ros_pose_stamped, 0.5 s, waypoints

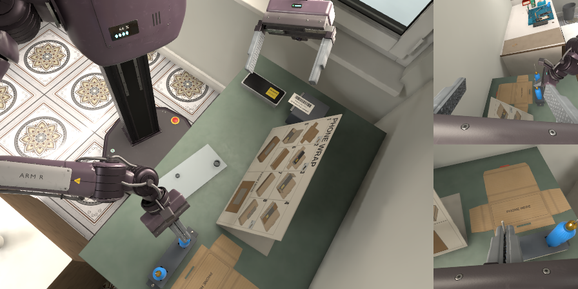R 559 -120 168, 71 16 -69, 21 -98 0, 1. L 441 141 567, 58 -69 -42, -81 -43 -41, 110. Base. Camera 635 -167 974, -29 30 -91, 53 84 10
right_pose: {position: {x: 0.5586, y: -0.1204, z: 0.1683}, orientation: {x: -0.914, y: -0.098, z: -0.390, w: 0.044}}
right_gripper: {position: 0.0011}
left_pose: {position: {x: 0.4407, y: 0.1412, z: 0.5668}, orientation: {x: 0.661, y: -0.524, z: 0.527, w: 0.108}}
left_gripper: {position: 0.1100}
base: {forward: 0.0000, left: 0.0000, turn_left: 0.000}

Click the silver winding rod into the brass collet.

right_pose: {position: {x: 0.5587, y: -0.1199, z: 0.1659}, orientation: {x: -0.914, y: -0.099, z: -0.390, w: 0.044}}
right_gripper: {position: 0.0211}
left_pose: {position: {x: 0.4407, y: 0.1412, z: 0.5667}, orientation: {x: 0.660, y: -0.524, z: 0.527, w: 0.108}}
